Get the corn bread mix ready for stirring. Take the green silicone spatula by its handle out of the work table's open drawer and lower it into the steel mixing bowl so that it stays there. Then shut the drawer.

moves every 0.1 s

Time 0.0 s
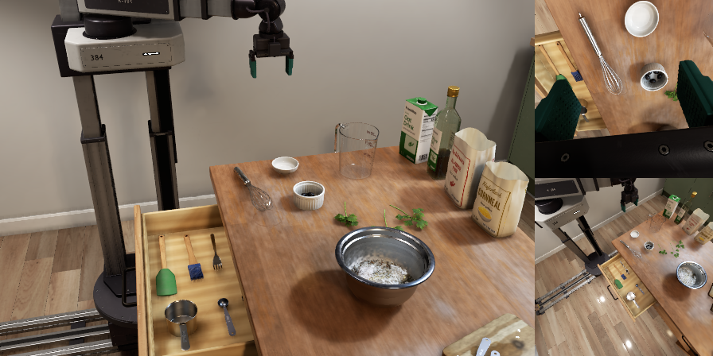C531 R501641632500600500597500523094e477592639

R500500500500500500460
R498500492501506498500
R496500479502514494500
R491499462504524490500
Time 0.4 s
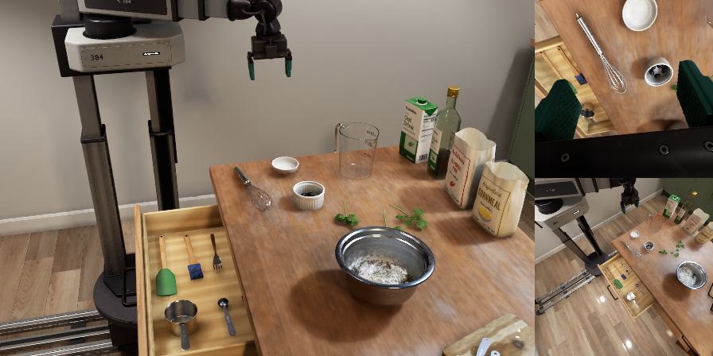C531 R500641626506600502599494510091e475592635

R486498449506533487500
R482496442507538485500
R479494441507540485500
R476493443507540485500
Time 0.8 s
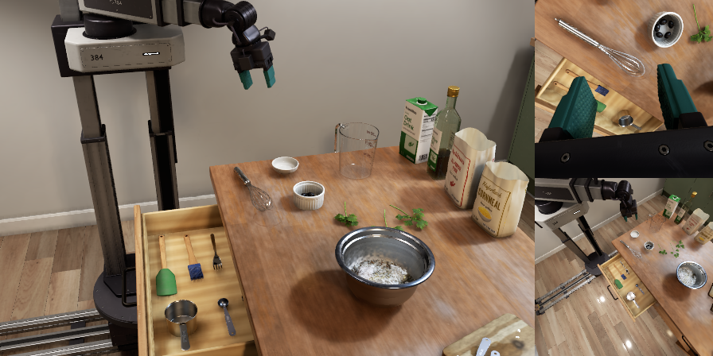C531 R494639605525597504590478462060e460592616

R473491444506539484500
R469490445506538484500
R467489446507538484500
R464488448507537484500
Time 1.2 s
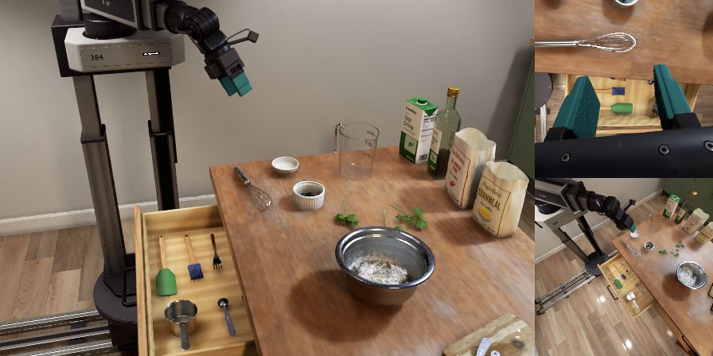C531 R480634579549587492543469415054e441592603

R461487451507536484500
R458487453507535484500
R456486455506535483500
R453485457506534483500
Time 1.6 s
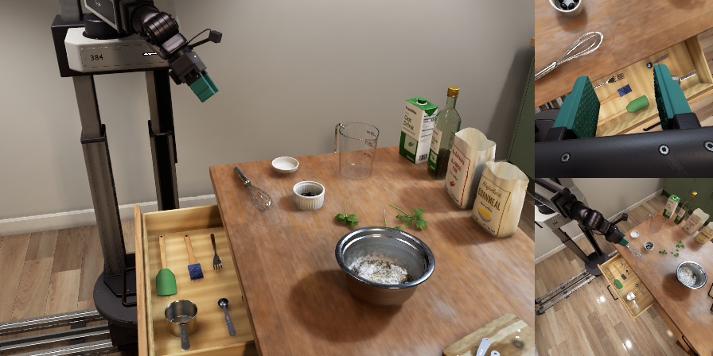C531 R464630562559577476496474404054e422592595

R451485461506533482500
R449485464505532482500
R446484466505532482500
R452486472504528484500
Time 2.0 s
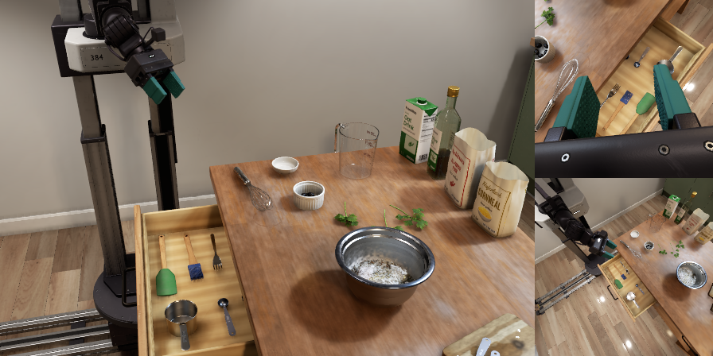C531 R440623545561563452443492418054e404592592

R462489479503521487500
R477493488501513492500
R490497495
hold
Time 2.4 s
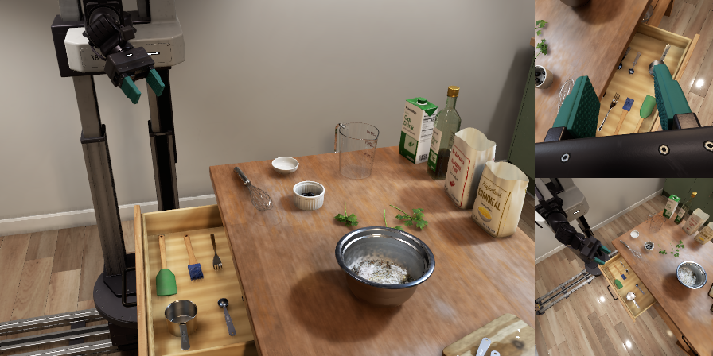C531 R432620540559558444431500428054e397592592

hold
B500501499
B500506494
B500516484
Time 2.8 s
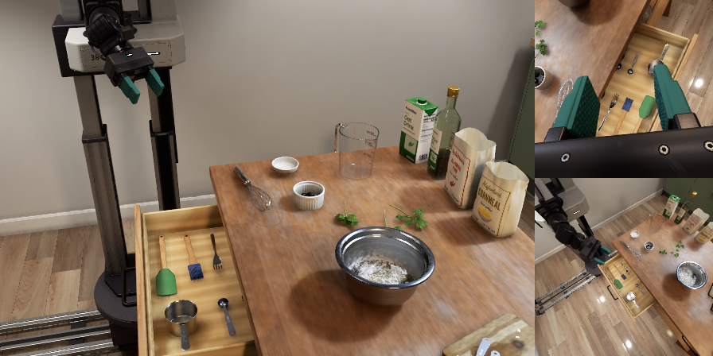C531 R431620540558558443430500429054e397592592

B500528473
B499539463
B498548455
B496556448
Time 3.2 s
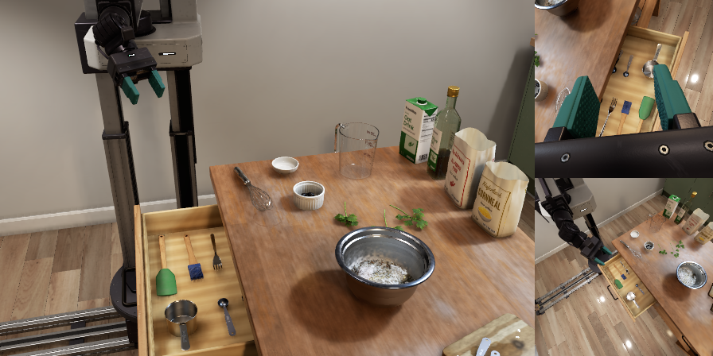C531 R432620538551558436422500437054e403592594

B493561443
B490564439
B487564438
B485563438
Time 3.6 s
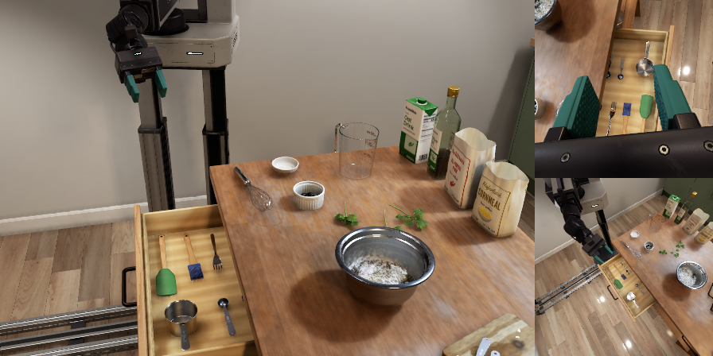C531 R433620540540558429413500451054e414592599

B483559442
B481554446
B481546452
B483538460
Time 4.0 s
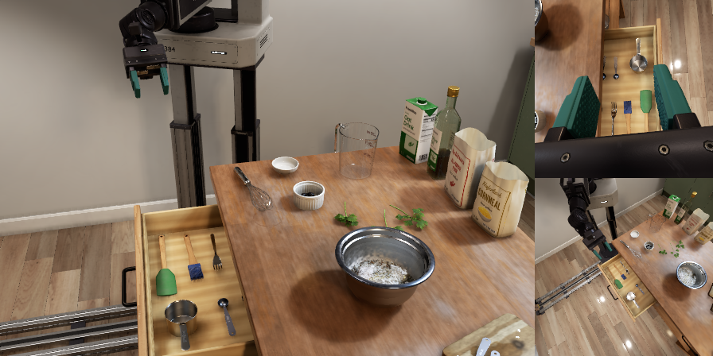C531 R433620546527558423406500467054e423592607

B486529469
B490519479
B495509490
hold
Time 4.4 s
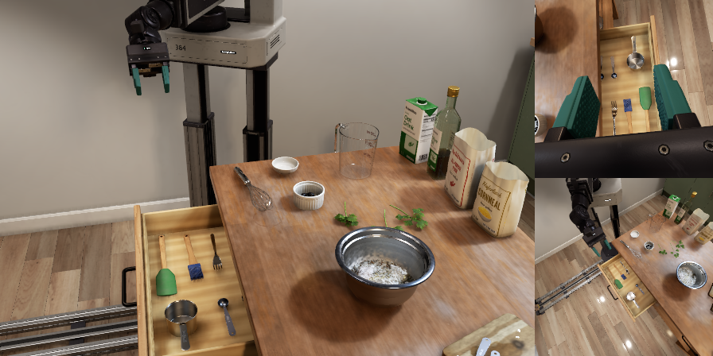C531 R432620548522558422404500472054e427592611

hold
hold
hold
hold
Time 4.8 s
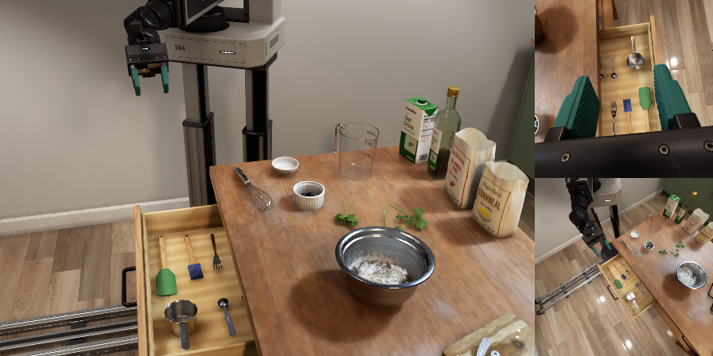C531 R432620548523558422404500472054e427592610

hold
hold
R500501500
R500504500e500504500
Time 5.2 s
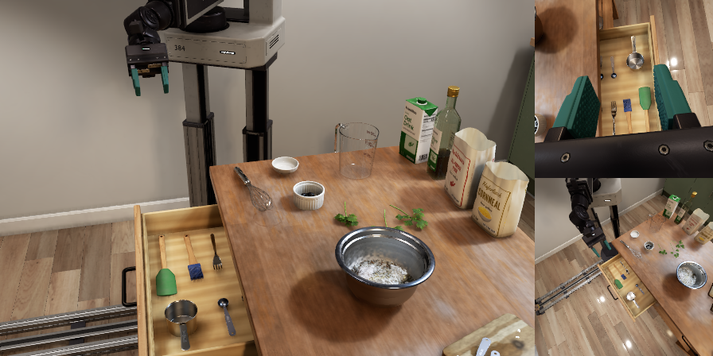C531 R432620548522558422404500472054e427592610

R500508500e500508500
R500512500e500512500
R500516500e500516500
R500520500e500520500
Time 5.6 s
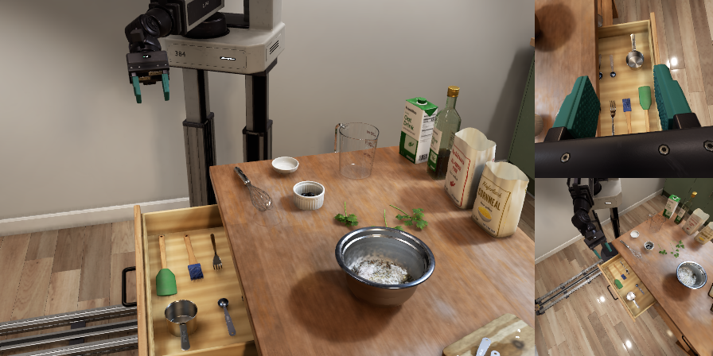C531 R432626548522558422404500472054e427597610

R500523500e500522499
R500526500e500523499
R500529500e500523498
R500528500e500523498
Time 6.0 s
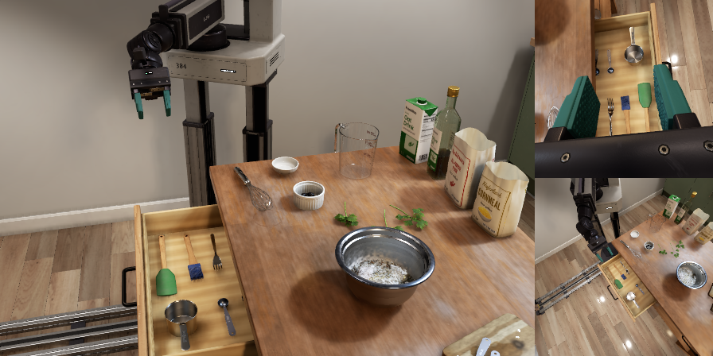C531 R432637548522559423404500472054e427606610

R500527500e500523499
R500527500e500523499
R500526500e500523499
R500526500e500523500
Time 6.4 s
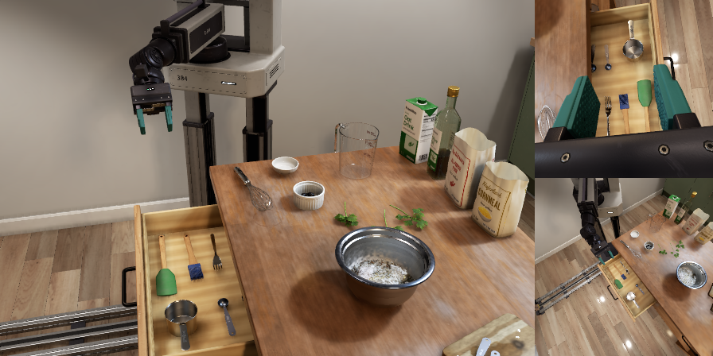C531 R432647548522559423404500472054e427616610

R500527500e500523499
R500528500e500523499
R500527500e500523499
R500525500e500523500
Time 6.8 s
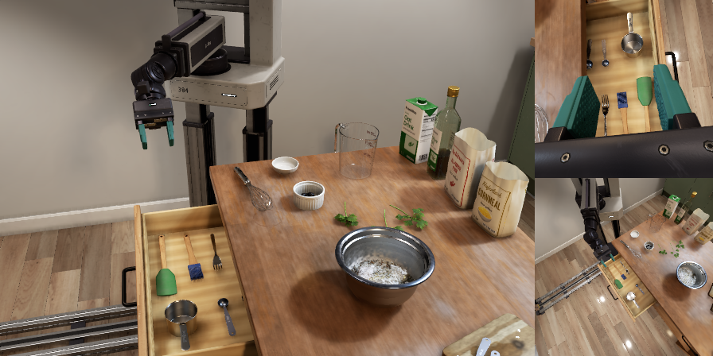C531 R432656548522560423404500472054e428626610

R500526500e500523500
R500527500e500523500
R500527500e500523500
R500527500e500523500
